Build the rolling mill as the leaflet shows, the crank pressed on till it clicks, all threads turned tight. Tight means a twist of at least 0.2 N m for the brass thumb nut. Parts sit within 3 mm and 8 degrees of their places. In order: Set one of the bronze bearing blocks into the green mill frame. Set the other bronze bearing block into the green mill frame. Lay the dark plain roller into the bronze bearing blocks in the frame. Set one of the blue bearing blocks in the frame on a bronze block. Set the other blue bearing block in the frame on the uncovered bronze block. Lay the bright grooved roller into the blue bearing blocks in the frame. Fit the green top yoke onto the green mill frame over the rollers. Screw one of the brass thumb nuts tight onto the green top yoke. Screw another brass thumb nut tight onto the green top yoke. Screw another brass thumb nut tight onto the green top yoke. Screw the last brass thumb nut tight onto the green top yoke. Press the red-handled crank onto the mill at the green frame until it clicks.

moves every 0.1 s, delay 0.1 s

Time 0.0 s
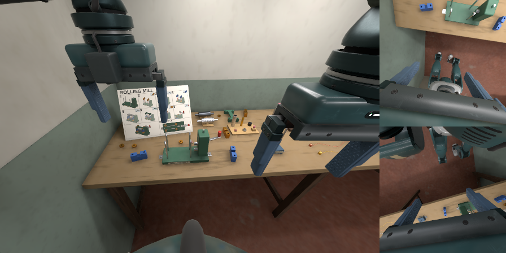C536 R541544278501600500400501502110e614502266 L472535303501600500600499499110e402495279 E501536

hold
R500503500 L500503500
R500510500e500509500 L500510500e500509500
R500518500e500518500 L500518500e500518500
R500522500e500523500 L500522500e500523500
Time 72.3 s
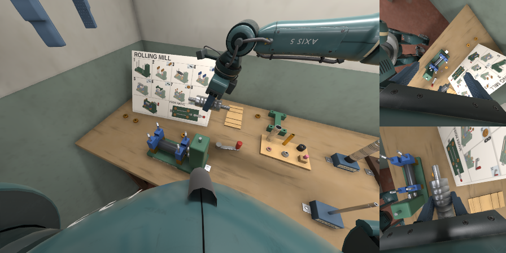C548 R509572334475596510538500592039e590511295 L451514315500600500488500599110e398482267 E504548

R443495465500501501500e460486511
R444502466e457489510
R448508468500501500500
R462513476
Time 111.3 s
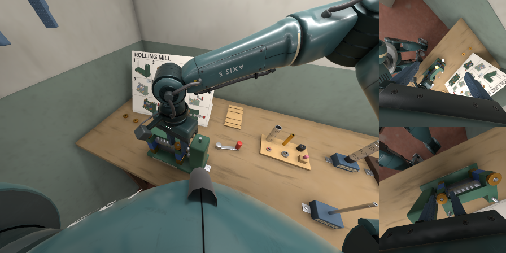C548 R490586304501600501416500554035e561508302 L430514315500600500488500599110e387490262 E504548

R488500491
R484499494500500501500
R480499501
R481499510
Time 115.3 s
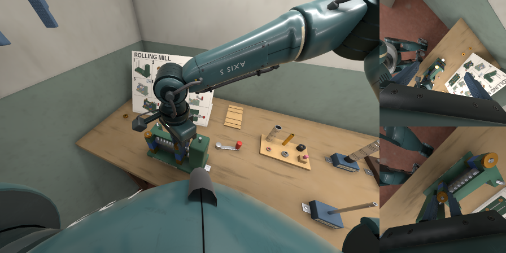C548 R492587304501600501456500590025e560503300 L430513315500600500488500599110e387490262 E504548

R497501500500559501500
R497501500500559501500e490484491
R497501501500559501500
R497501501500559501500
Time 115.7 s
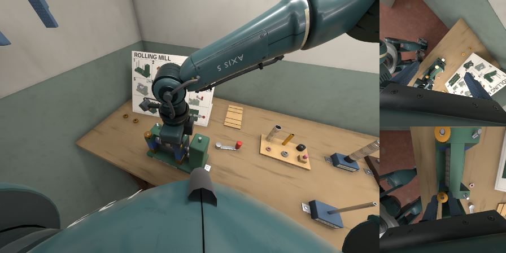C548 R492586303501600500539500592025e557497296 L430513315500600500488500599110e387490263 E504548

R497501502500559501500e488482488
R497501502500559501500
R497500503501559501500
R498500503501559501500
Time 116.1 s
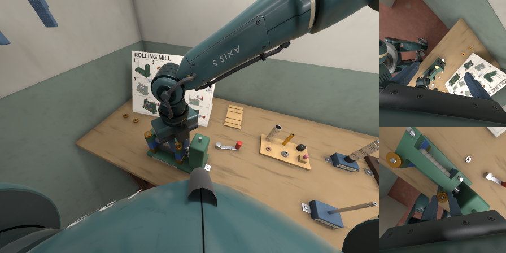C548 R491587303501600499595499531025e552490291 L430513315500600500488500599110e387490263 E504548

R498500503501559501500
R498500504501559501500
R499500504501560501500
R499500504501560501500e487490488
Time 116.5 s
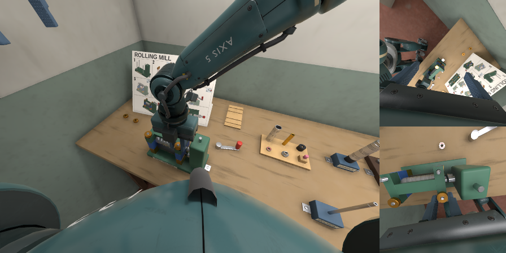C548 R491587303500600499586500449025e545483285 L430513315500600500488500599110e387490263 E504548

R500500503500559500500e492495493
R499500501500555501500
R499500501500536501500
R500500500500483500500
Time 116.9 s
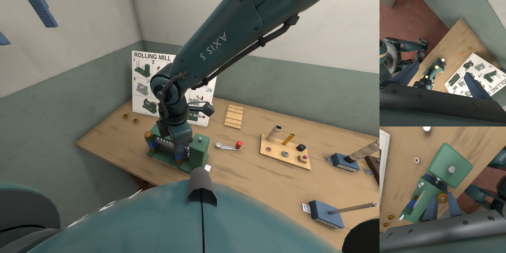C548 R491587303500600500532500405023e541481281 L430513315500600500488500599110e387490263 E504548

R500500500
hold
hold
hold
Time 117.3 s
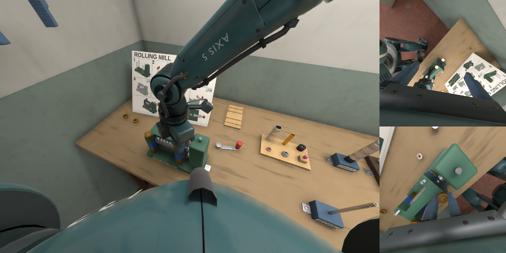C548 R491587303500600499553500415023e544482283 L430513315500600500488500599110e387490262 E504548

R500500501500509500500e500501501
R499500501501517500500e499500500
R499500501501515500500
hold
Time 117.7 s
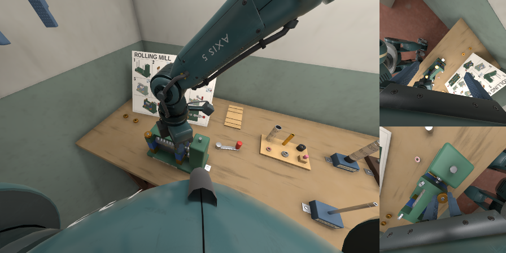C548 R491587303500600500540500408023e543482283 L430513315500600500488500599110e387490262 E504548

hold
R499499501500502500514 L497494510500495500460
L493490523500489500460
R500500501500501500500 L489501540500481500460
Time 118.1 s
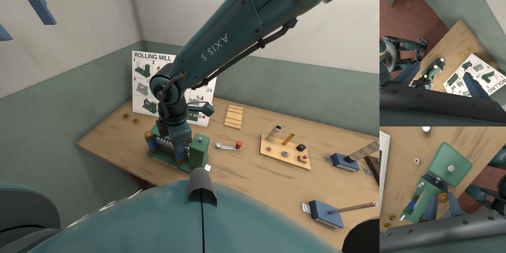C548 R491586304500600500538500408035e543482283 L429511320500600500481500598097e389488265 E504548

R501498501 L486518551500475500460
R501486500 L485533554500471500460e513503525
R504473500 L485542551501470501465e512506524
R520465502 L487548546501470501500e506516527
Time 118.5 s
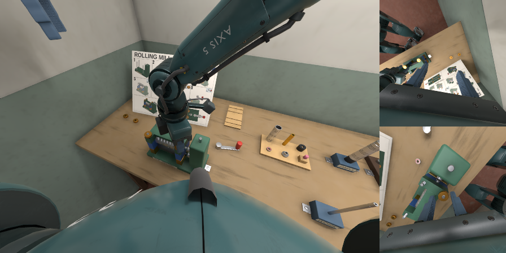C548 R492581304500600500538500408037e546480281 L423523341500600499444501583061e395489275 E504548

R539464505 L488553542501470500500e501524528
R554470508 L490557538501471500500e498529526
R562477508e562496486 L491560533501472501500e498532524
R565483508e569507490 L492562528501474500500e498532522
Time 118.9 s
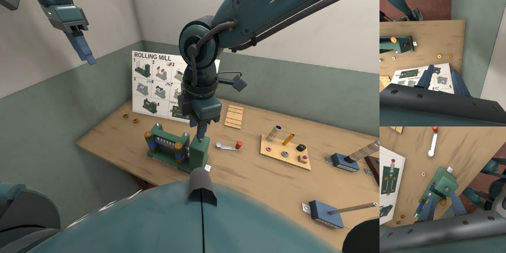C548 R512568306500600500538500408037e568475275 L418546357500600499415500553044e396501287 E504548

R563487508500500499500e572520494 L494564524501476500500e497534519
R551491507e559523496 L495566520501477500500e499533517
R537495505e540519496 L495567517501479500500
R519498503e520511498 L495567514501481500500
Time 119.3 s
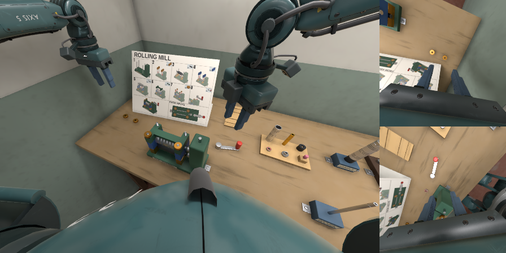C548 R533564309500600500538500408037e593483272 L415574366500600500402500521044e395514294 E504548

R506500501 L497567510500483500500
L498566507500486500500e503534511
L499563505501490500500
L499551503501494500500
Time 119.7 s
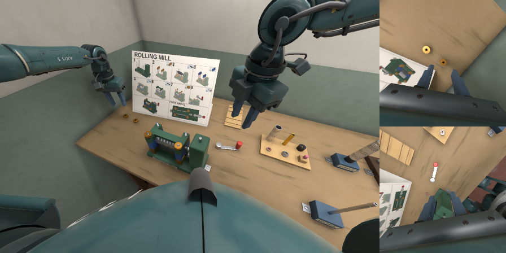C548 R535563309500600500539500408037e595484272 L414602370500600499400500500044e397527300 E504548

L500535501
L500517500
L500506500
hold
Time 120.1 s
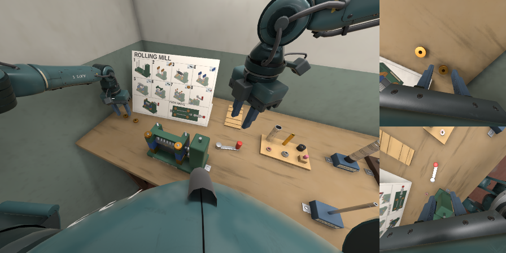C548 R535563309500600500538500408037e595484272 L414611370500600500400500498044e399532301 E504548

hold
L498506502
L497512504
L498513503
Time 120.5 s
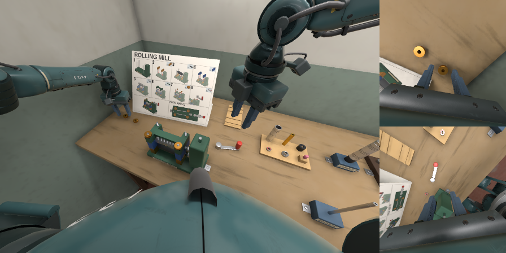C548 R535563309500600500538500408037e595484272 L414614371500600500400500498044e399534302 E504548

L500510502
L500506500
hold
hold
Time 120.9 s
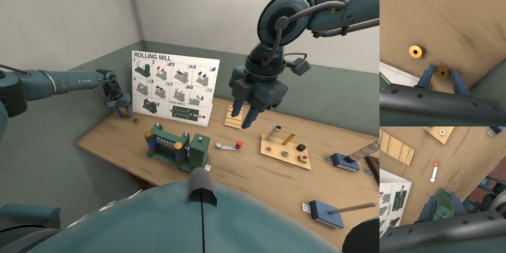C548 R535563309500600500538500408037e595484272 L414617371500600500400500498044e400535302 E504548

L500500500500500500469
hold
hold
hold
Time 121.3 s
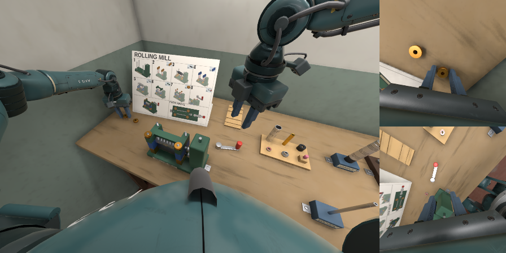C548 R535563309500600500538500408037e595484272 L414617371500600500400500498025e400535302 E504548

hold
hold
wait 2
L501488499
L504475497500498500500
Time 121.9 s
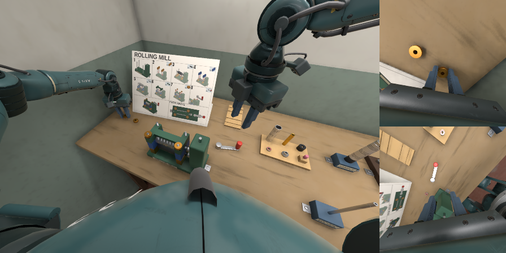C548 R535563309500600500538500408037e595484272 L414615371500600500400500498024e400535302 E504548

L515464489500491500500
L527462479500483500500
L536462472500477500500
L540465469499474500500
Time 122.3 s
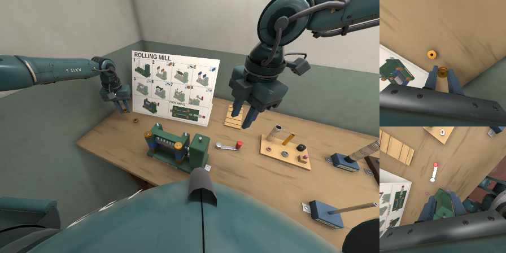C548 R535563309500600500538500408037e595484272 L424600364500600501403500477024e395524297 E504548

L543467467499472500500e498474491
L545470466499471499500e502474493
L546472465499470499500
L546473464499470500500
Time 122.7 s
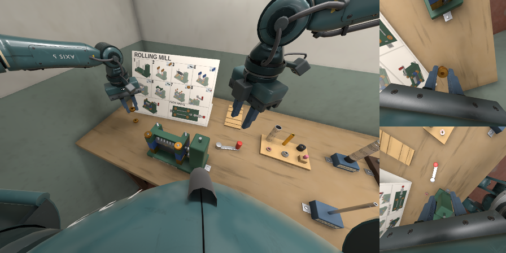C548 R535563309500600500538500408037e595484272 L442587350500600500421500439024e395514294 E504548

L548475464500470500500
L548478464500470500500
L547483465499472500500
L544488467499476500500e524478504
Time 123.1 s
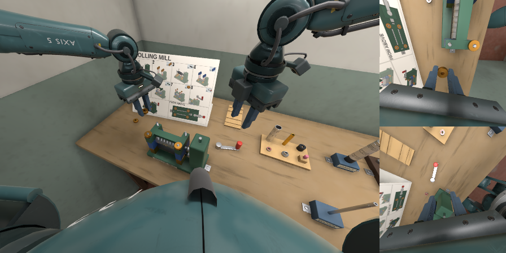C548 R535563309500600500538500408037e595484272 L462577335500600500453500412024e402504294 E504548

L534498475500482500500
L521507484500489500500
L509508493499495499500
L503504498
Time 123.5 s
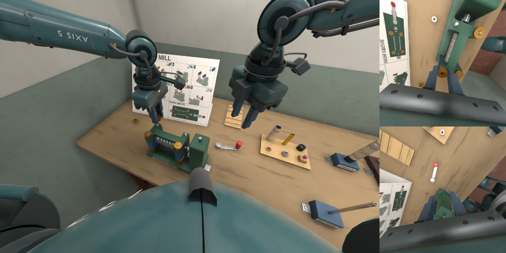C548 R535563309500600500538500408037e595484272 L473578327500600500469500405024e409500296 E504548

hold
hold
L495503504
L490506507
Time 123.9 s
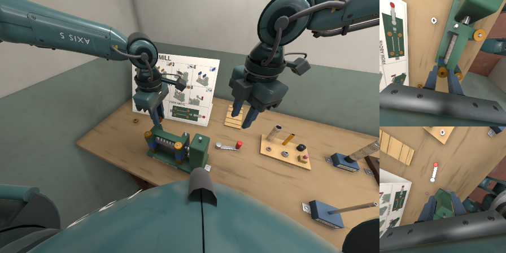C548 R535563309500600500538500408037e595484272 L472579327500600500469500405024e408501296 E504548

L491507506
L496507503
L499507501
L500507500
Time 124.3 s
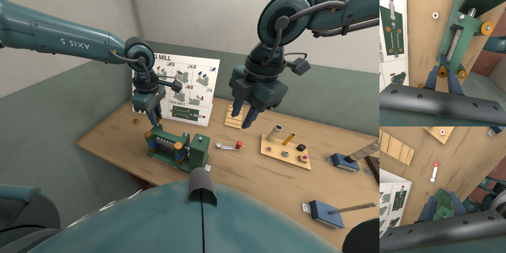C548 R535563309500600500538500408037e595484272 L470582329500600500469500405024e407502297 E504548

hold
hold
L500500500
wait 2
L500502500
L500504500
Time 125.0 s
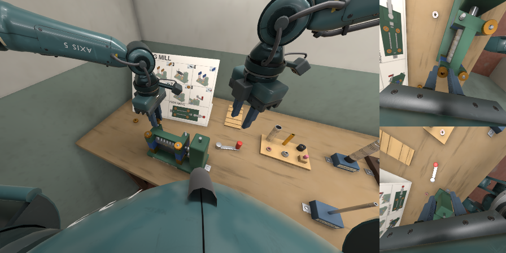C548 R535563309500600500538500408037e595484272 L470583329500600500469500405024e407503297 E504548

L500505500
L500505500500504500500
L500504499500524500500
L500501500500547500500
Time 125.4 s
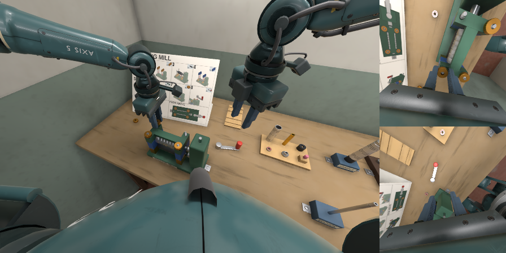C548 R535563309500600500538500408037e595484272 L470585329500600500464500407024e407505298 E504548

L500501500500558500500e496509502
L500501500500561499500
L501501500500561499500
L501501501500557500512e496508502
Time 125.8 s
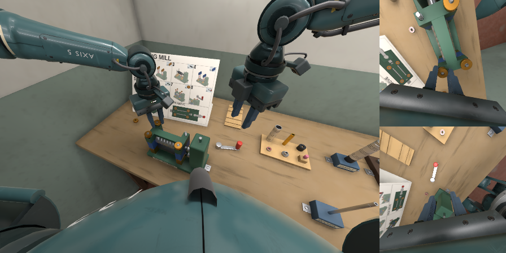C548 R535563309500600500539500408037e595484272 L470585329500600500407500464023e405509299 E504548

L501500501500537500500
L501499501
L497499500
L494499499
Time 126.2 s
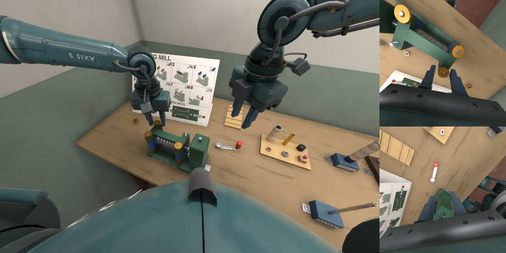C548 R535563309500600500538500408037e595484272 L470585329500600500400500507035e404510299 E504548

L494500493
L495500487
L491500487
L485500492
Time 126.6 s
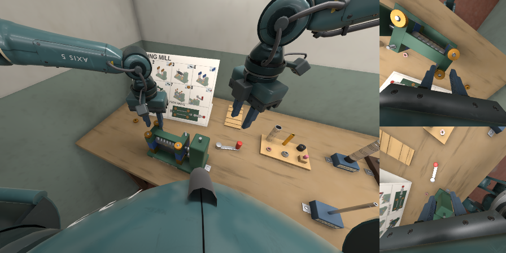C548 R535563309500600500538500408037e595484272 L467585325500600501400500506036e400510296 E504548

L481500500
L482500507500500500500
L489500514
L495500520
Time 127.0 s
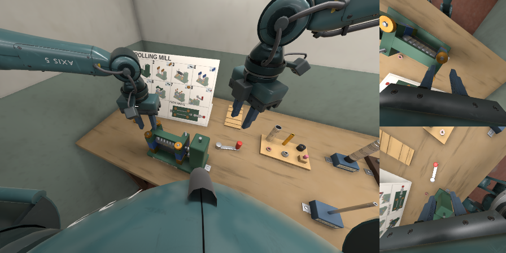C548 R535563309500600500538500408037e595484272 L461585325500600500400500507035e396512294 E504548

L502500524
L507499522
L513499515
L518499508e517495510
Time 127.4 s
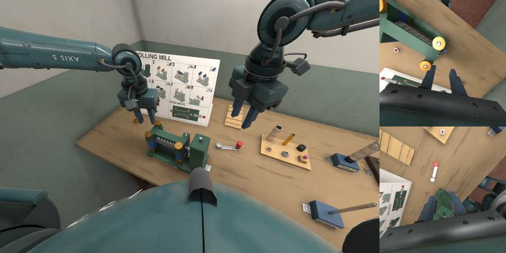C548 R535563309500600500538500408037e595484272 L460585333499600500400499507034e399512296 E504548

L522499500
L519499492
L512499485
L504500480
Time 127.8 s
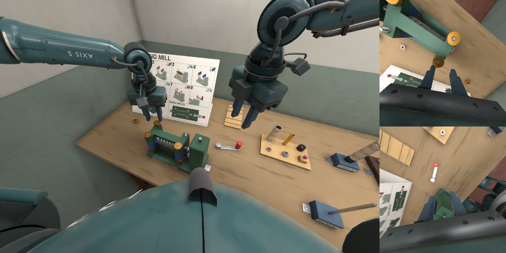C548 R535563309500600500538500408037e595484272 L467585333500600501400500506035e404510298 E504548

L499500479
L497500481
L491500486
L485500493
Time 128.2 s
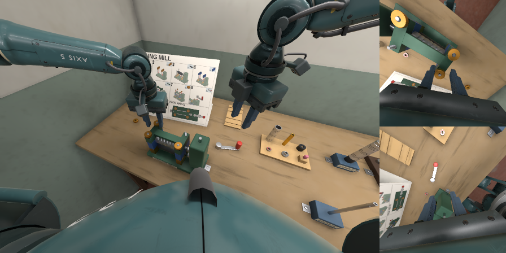C548 R535563309500600500538500408037e595484272 L467585325500600501400500507035e400510296 E504548

L482500500
L483500507
L489500514
L495500520
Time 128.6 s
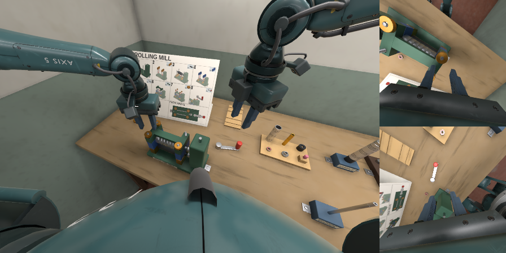C548 R535563309500600500538500408037e595484272 L461585325500600500400500507035e396511294 E504548

L502500523
L507500522
L512500516
L517499510
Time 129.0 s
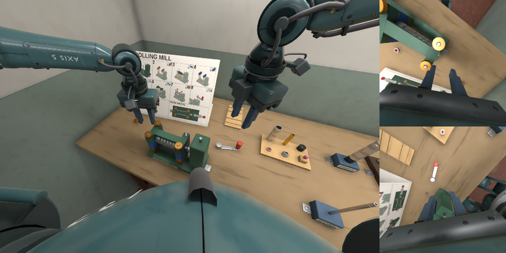C548 R535563309500600500538500408037e595484272 L460585333499600500400499507034e399512296 E504548

L522499503e518495510
L523499497
L517499487
L509500480500500500478
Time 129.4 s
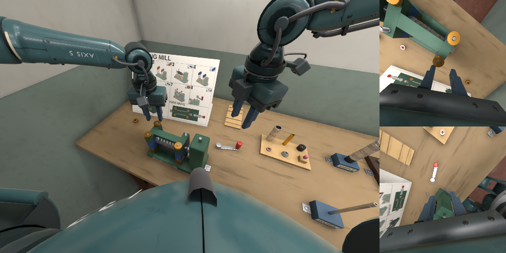C548 R535563309500600500538500408037e595484272 L468585334500600500400500507035e405510299 E504548

L503501485
L501501494
hold
hold
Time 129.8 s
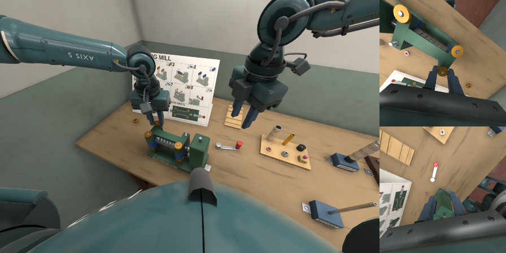C548 R535563309500600500538500408037e595484272 L470585329499600500400499507023e404510299 E504548

hold
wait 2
L502501500499523499500
L502501500499545499500
L502501500500555499500e499507502
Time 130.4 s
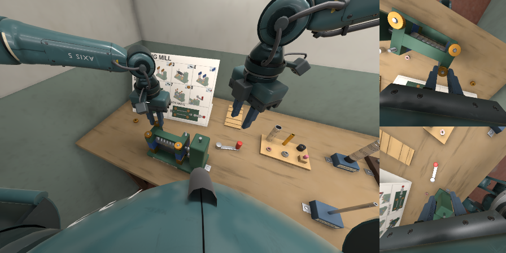C548 R535563309500600500538500408037e595484272 L469585329499600500407499537023e404511299 E504548

L502501500500556499500
L502501500499556499500
L502501500499556499500
L502501500499556499500e498506501
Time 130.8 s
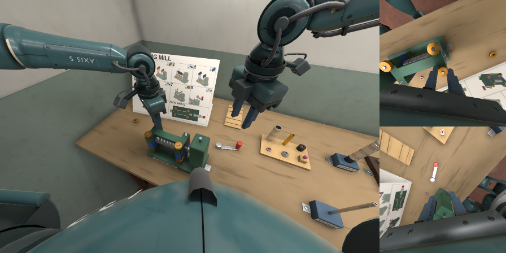C548 R535563309500600500538500408037e595484272 L469585329499600500461499592023e403515300 E504548

L502501500499557499500
L502501500499557499500
L502501499499556499500
L503501499499556499500e499505501
